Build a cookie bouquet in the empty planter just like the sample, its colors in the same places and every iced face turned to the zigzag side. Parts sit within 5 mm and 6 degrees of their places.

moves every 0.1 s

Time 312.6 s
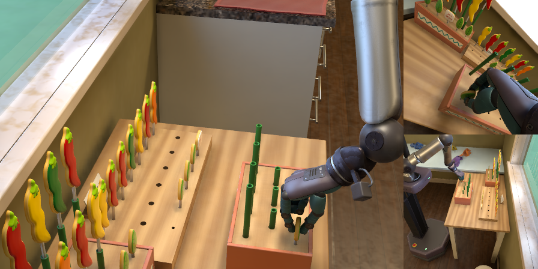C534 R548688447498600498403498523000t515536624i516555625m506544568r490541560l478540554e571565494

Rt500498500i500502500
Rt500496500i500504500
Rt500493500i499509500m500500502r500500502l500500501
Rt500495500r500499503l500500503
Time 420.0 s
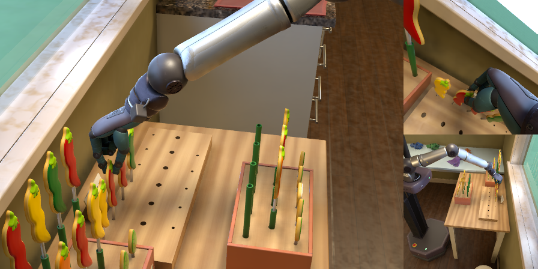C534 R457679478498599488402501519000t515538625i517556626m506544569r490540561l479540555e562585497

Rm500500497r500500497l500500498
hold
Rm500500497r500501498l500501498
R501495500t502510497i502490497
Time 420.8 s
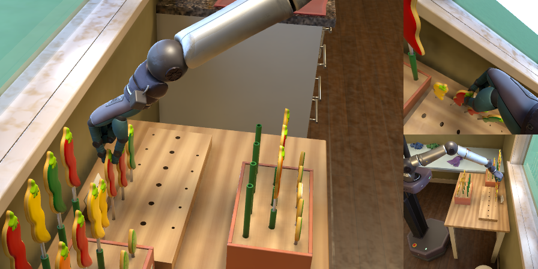C534 R457670478498599488402500519000t515537625i516556626m506545565r490542558l478541553e564580498

R512441497m500500501r500500501l500500501
R520439493
R530442489t501508498m500500501
R539448485
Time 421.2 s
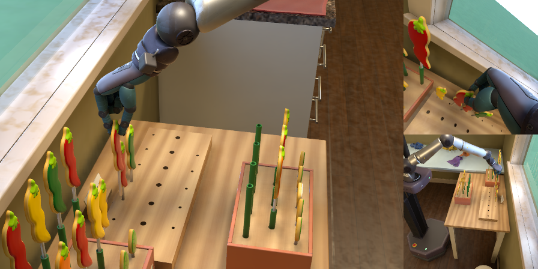C534 R463652475498599488402500519000t515537625i516556626m506545566r490542559l478541553e570566498

R547455481
R552460480500499500500
R554464479
R556466478
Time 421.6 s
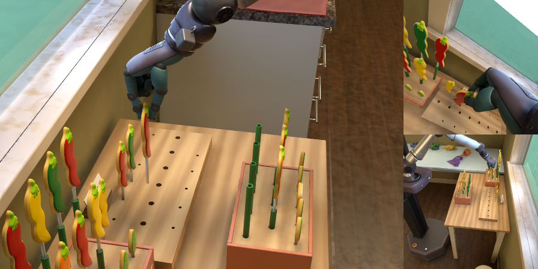C534 R479639468498599488402500518000t515537625i516556626m506545566r490542559l478541553e583549494

R556467478
R557467478
R557468479500500500500
R558470479
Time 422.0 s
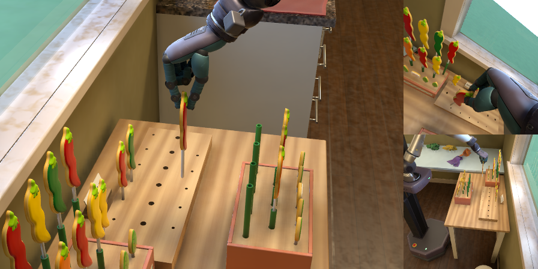C534 R497629460497599488402500518000t515537625i516556626m506545566r490542559l478541553e598537490

R560473480
R558478482t502508498i501492498m500499501r500500501
R553484486
R543491491
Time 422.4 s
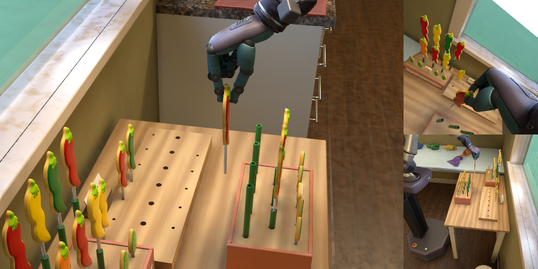C534 R513623455497599488402499518000t515537625i516556627m506544567r490541559l478541554e613529490

R532495494
R521498497500499500500
R512499499
R506499500
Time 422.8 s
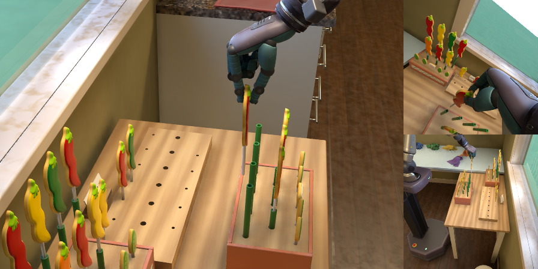C534 R521622453497599488401499517000t515537625i516556627m506544567r490541560l478541554e619526491

hold
hold
R506503499
R510507498
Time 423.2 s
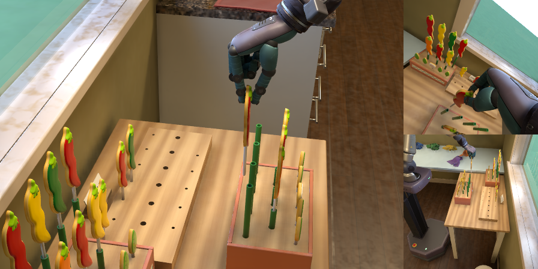C534 R522622453497599488401499517000t515537625i516556627m506544567r490541560l478541554e620526491

R511510498
R509510499
R506509499
R503507500
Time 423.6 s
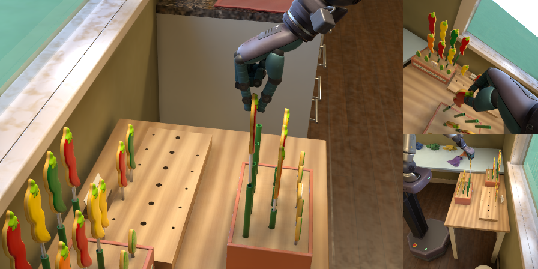C534 R524625452497599488401499517000t515537625i516556627m506544567r490541560l478541554e620526490

R502506501
R501506501
R501506501
R501506500
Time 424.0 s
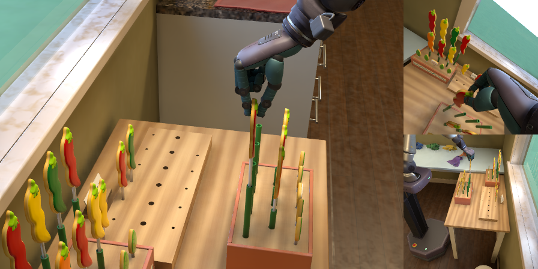C534 R524628452497599488401499517000t515537625i516556627m506544567r490541560l478541554e620527488

hold
R502502501
hold
hold
hold
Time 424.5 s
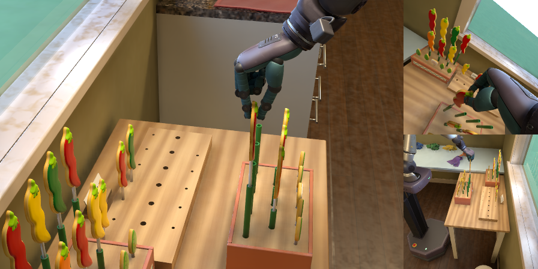C534 R524629452497599488401499517000t515537625i516556627m506544567r490541560l478541554e619527488

hold
hold
hold
R498508501499501499500
R495516501499502498500
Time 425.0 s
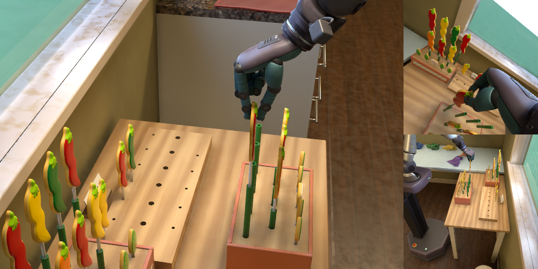C534 R524629452498599488401500517000t515537625i516556627m506544567r490541560l478541554e619527488

R493520501499503497500
R493518501499502497500
R496513501
R500507501
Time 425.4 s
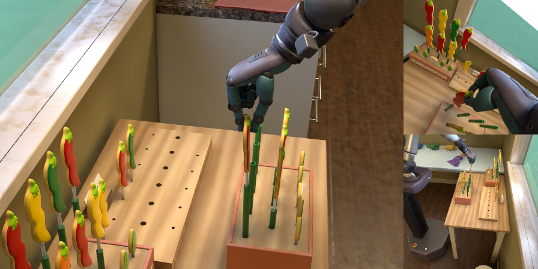C534 R521636452501599487402503520000t515537625i516556627m506544567r490541560l478541554e614530485

R507503501500500503500
R514501501500500505500t500507498i501491497
R515501501500500506500
R512501501
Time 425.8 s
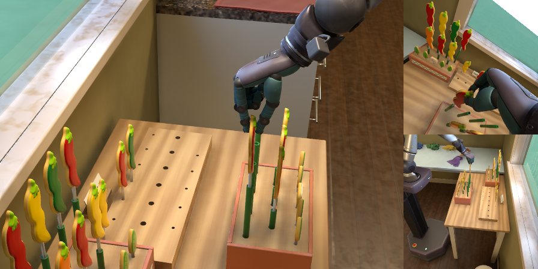C534 R524636452496599487402499519000t515537625i516556626m506544567r490541560l478541554e617530483

R507501501500500503500
hold
hold
R502500501
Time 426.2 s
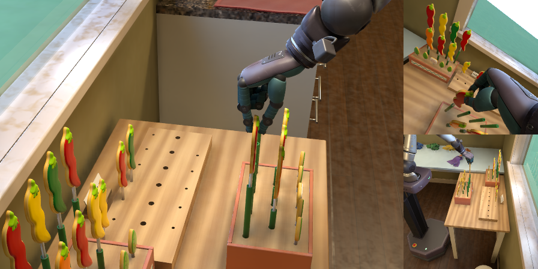C534 R525636452494599487402497519000t515537625i516555626m506544567r490541560l478541554e619529482

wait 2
Rt501504499i501496499
Rt501500500i500499500
Rt500498500i500502500
Rt500496500i500504500
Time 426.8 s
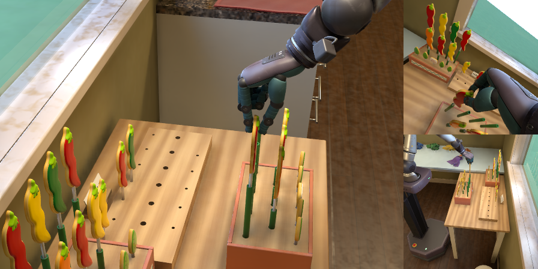C534 R525636452494599487402497519000t515536625i516557627m506544567r490541560l478541554e619529482

Rt500490499i499511499m500500502r500500502l500500501
Rt500489499i498519499m500500504l501498503
Rt500494499i499510497m500500505r500500503
Rt500499500i500502499m500499503l501499503
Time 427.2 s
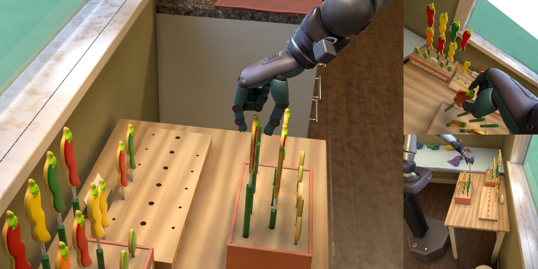C534 R525636452494599487402497519017t515525624i515570626m506543571r490541562l479539556e619529482

Rt500502500i500496500m500500502r500500502l500500502
Rm500500502r500500502l500500502
R501494501l500500502
R501484501r500500502
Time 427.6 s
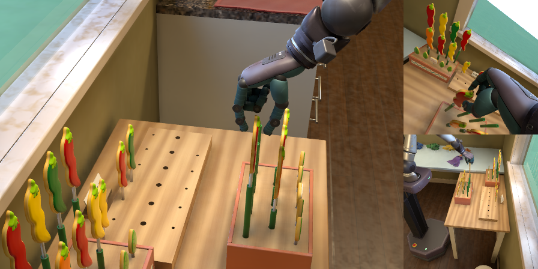C534 R525636452494599487402497519013t515527624i515567626m506543573r490541564l479539559e619529482

R501471501r500499501
R501457501r500499501
R496448502499500500500
R488442503498500500500
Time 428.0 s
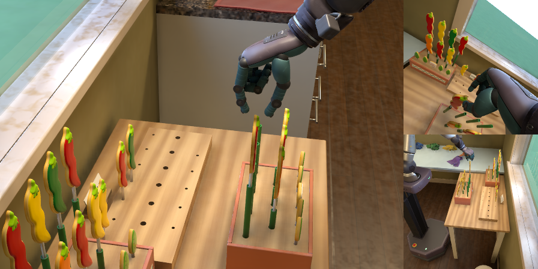C534 R525625452494599487402497520013t515527624i515567626m506543574r490540566l479539559e623526488

R475455505
R461481506497500499500
R452510507497500499500
R448531508497500500500
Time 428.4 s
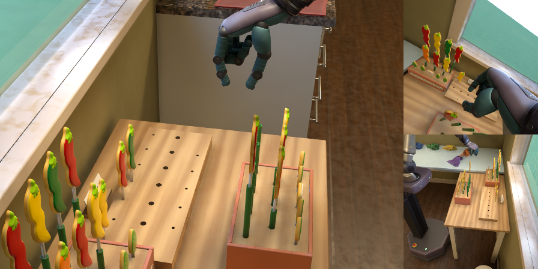C534 R514616454495599484402498520013t515527624i515567626m506543574r490540566l479539559e618527491

R448541508497500500500
R449545508497500501500
R450546508496500501500
R450546508
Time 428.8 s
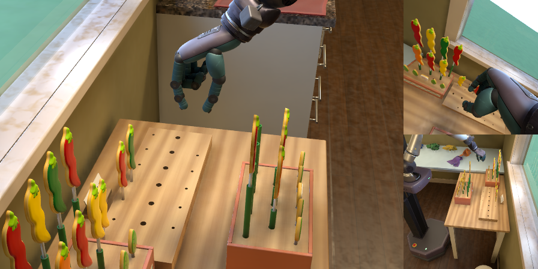C534 R497629456495598481402499519013t515527624i515567626m506543574r490540566l479539559e601536488

R451546508497500501500
R451547508497500500500
R450547508496500500500
R450547508
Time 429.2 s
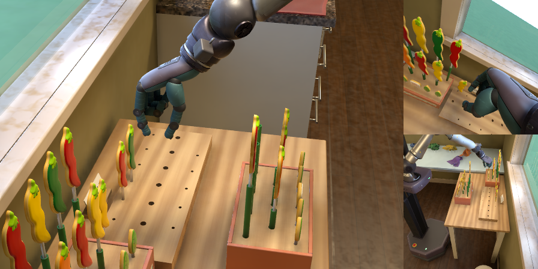C534 R481645458496597478402500519013t515527624i515567626m506543574r490540566l479539559e584549489

R450546508497500501500
R451546507497500501500
R454543507497500501500
R460538506497500501500
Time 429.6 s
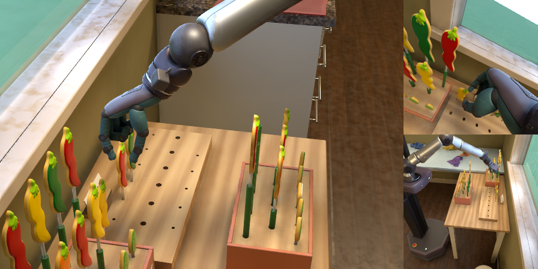C534 R465660460496597475402501519013t515527624i515567626m506543574r490540566l479539559e570568493

R468530506
R477522504498500501500
R486513502
R493507501
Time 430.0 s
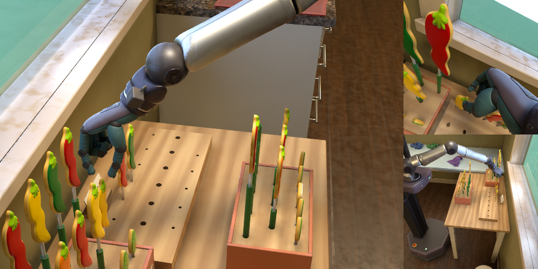C534 R456668462495596473402501519013t515527624i515567626m506543574r490540566l479539559e564582495

hold
hold
hold
hold
R503502502500503500500
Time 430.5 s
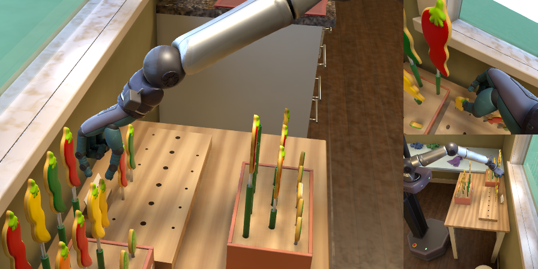C534 R454669462495596473402500519013t515527624i515567626m506543574r490540566l479539559e563583495

R505506502500506500500
R504512502500506500500
R503517501
R501521502
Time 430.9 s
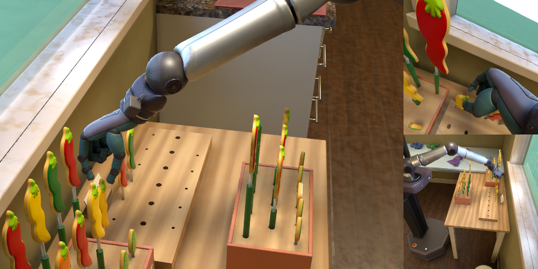C534 R455672462494596473403500524013t515527624i515567626m506543574r490540566l479539559e564584492

R501521502
R500516501
R501510501
hold
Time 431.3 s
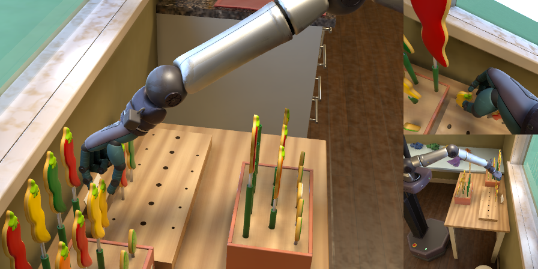C534 R455678462494596473403500525013t515527624i515567626m506543574r490540566l479539559e563589492

hold
hold
hold
Rt500505500i500494500
hold
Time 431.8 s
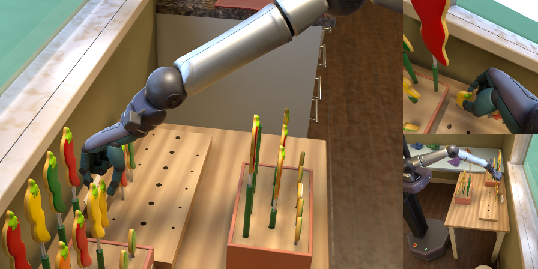C534 R455679463493596473403500525009t515529624i515564626m506543574r490540566l479539559e563589492

Rt500505500i501494500
Rt500505500i501494500
Rt500504500i501494500
Rt500504500i501494500
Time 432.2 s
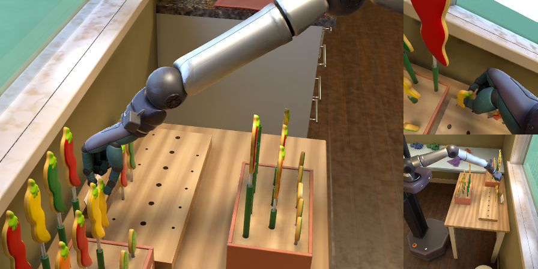C534 R455679463493596473403500525000t515535625i516557626m506543574r490540566l479539559e563589492

Rt500505500i501494500
Rt500503499i500496499
Rt501507497i501492496m500500498r500500498l500500498
Rt501508497i501492496m500500497r500500497l501500497
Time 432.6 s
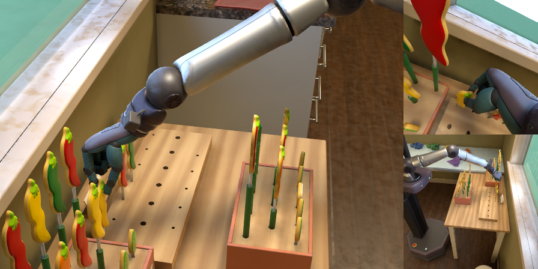C534 R455679463493596473403500525000t515535625i516555626m506543573r490540565l479539559e563589492

R501499500t501510497i502491497m500500497r500500497
Rm500500497r500500497l501501497
Rm500500497r500500497
Rm500500497r500500497l500500498
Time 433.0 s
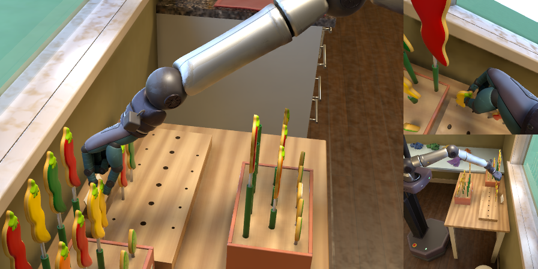C534 R455679462493596473403500525000t515536624i517555626m506543569r490540561l479540555e563589492

Rm500500497r500500497l500500498
hold
R502497501t501508498m500500497r500501498l500501498
R502489501i500492497m500501498
R502478501t501507498r500501499l500501499
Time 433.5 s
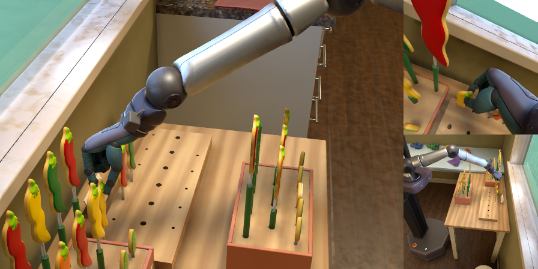C534 R455678462493596473403500525000t515536624i517555626m506544565r490541558l479540552e563589492

R502464501i500493498r500501500l500501500
R504453502t501507498m500500501l500500501
R510444502e511460509
R518440503500499500500i501493498r500500501e516451510
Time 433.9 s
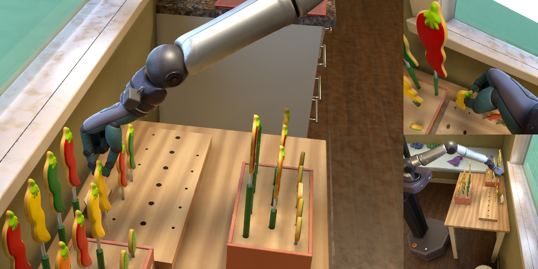C534 R456666463493596473403500525000t515536624i516555626m506544565r490542558l478541553e565579493

R528441504500498500500m500500501
R539446506t501506499l501500501
R549455507500498500500
R556462508500498500500
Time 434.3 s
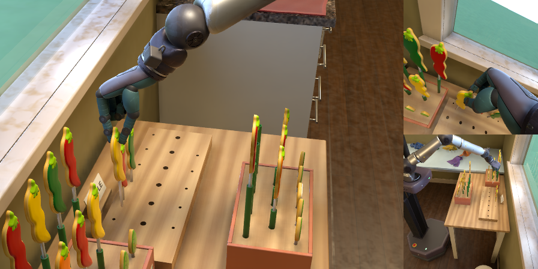C534 R466648464493596473403500523000t515536625i516555626m506544566r490542559l479541554e574560496

R560467508
R562470509500498499500
R563472509500498499500
R563472510500498499500
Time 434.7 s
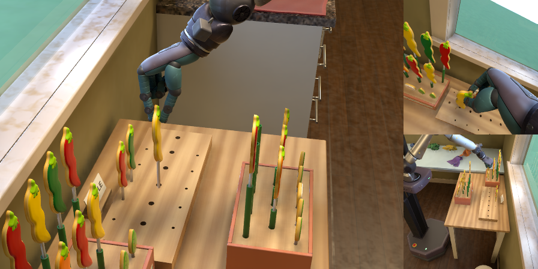C534 R482639466494596473402500522000t515536625i516555626m506544566r490542559l479541554e588543498

R563472509500498500500
R563472509500498500500
R563472509500498500500
R561473509500498499500
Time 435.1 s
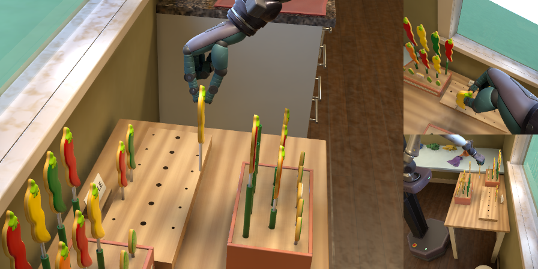C534 R505630468494596473402499519000t515536625i516555626m506544566r490542559l479541554e606530500

R555476508500498499500t501506498m500500501
R547480506
R536485505
R526489503
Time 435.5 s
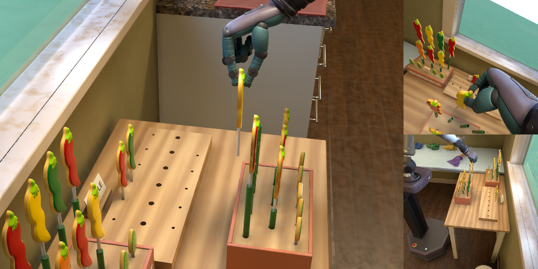C534 R519623470495596472402500518000t515536625i516555626m506544567r490542559l479541554e620524504

R516493503500499500500
hold
hold
hold
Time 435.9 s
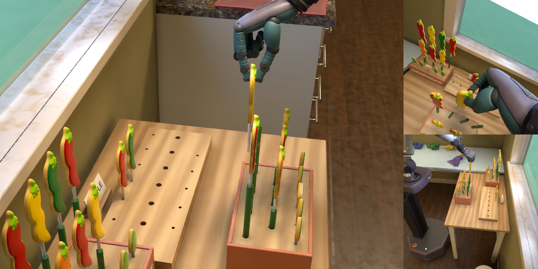C534 R524621471495596472401500517000t515536625i516555626m506544567r490542559l479541554e624523505

hold
R506503498
R510507497
R511511496
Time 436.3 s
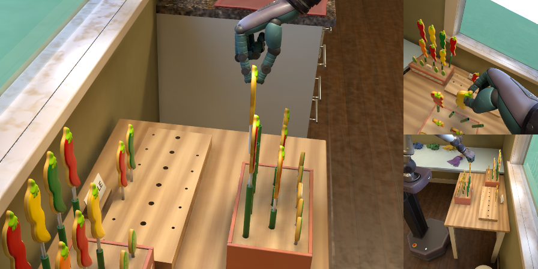C534 R525622470495596472401500517000t515536625i516555626m506544567r490542559l479541554e624523505

R508511498
R505510499
R503508500
R502506501
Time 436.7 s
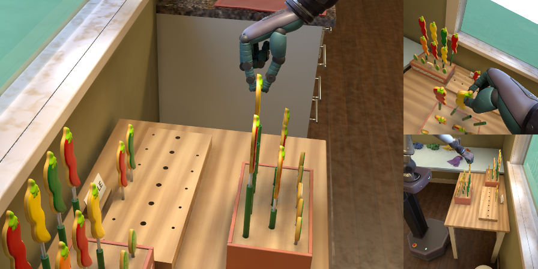C534 R527626469495596472401500517000t515536625i516555626m506544567r490542559l479541554e624523503

R501506501
R501506501
R501506501
hold
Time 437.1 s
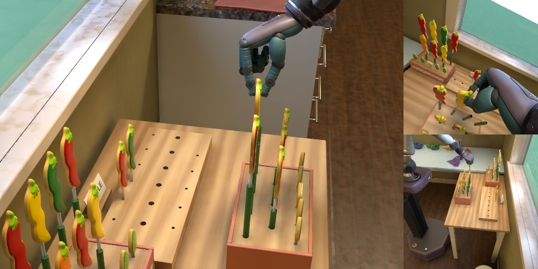C534 R527628469495596472401500517000t515536625i516555626m506544567r490542559l479541554e623523502

hold
hold
hold
hold
R498509500500502499500
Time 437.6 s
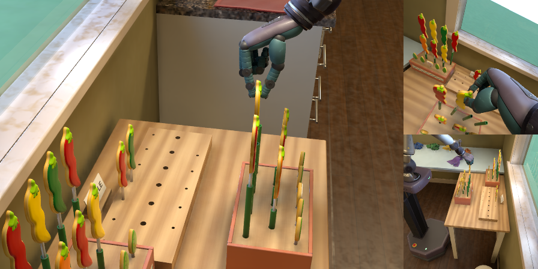C534 R527629470495596472401500517000t515536625i516555626m506544567r490542559l479541554e622523502

R495517500500503498500
R492521499500503497500
R492518499500502496500
R495512501
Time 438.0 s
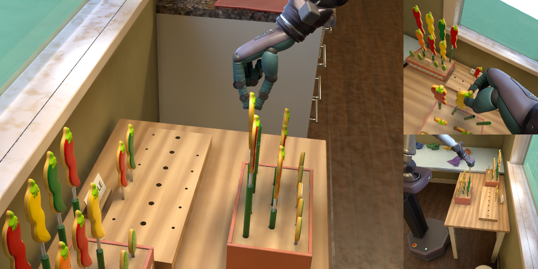C534 R524635469498596473402504520000t515536625i516555626m506544567r490542559l479541554e617525499

R500508502500501499500
R507503501500501503500
R514501501500500506500
R515501501500500506500
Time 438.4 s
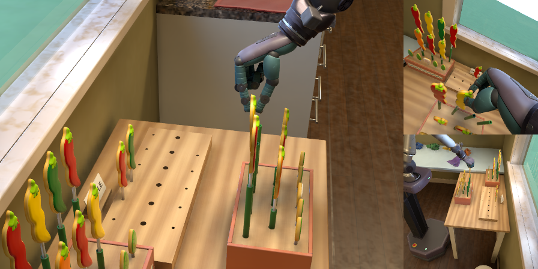C534 R526636469495596473402501521000t515536625i516555626m506544567r490542559l479541554e617526497

R512500501500500505500
hold
hold
hold
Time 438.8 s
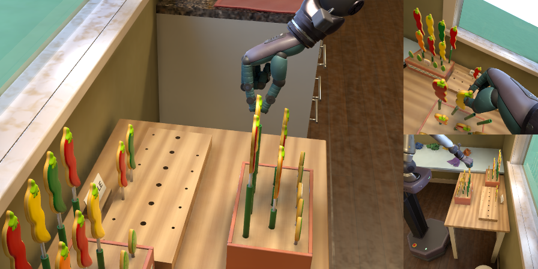C534 R528636469492596473402497521000t515536625i516555626m506544567r490542559l479541554e621525493

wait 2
Rt501503499i501497499
Rt500501500i500499500
Rt500498500i500502500
Rt500496500i499504500
Rt500490500i499512499m500500502r500500502l500499501
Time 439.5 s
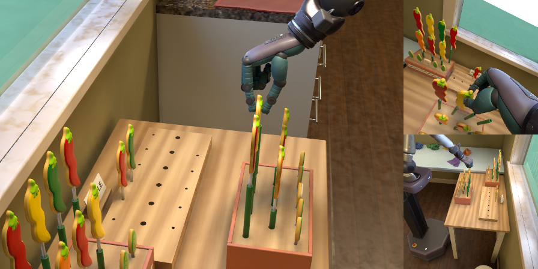C534 R528636469492596473402497521001t515534625i516556626m506544567r490542559l479541554e621525493

Rt500490500i499512499m500499503r500499504l500498503
Rt500496500i500507499m500499504r500499505
Ri500502500m500499504r500499504l501499503
R501494501t500502500m500500502l500500502
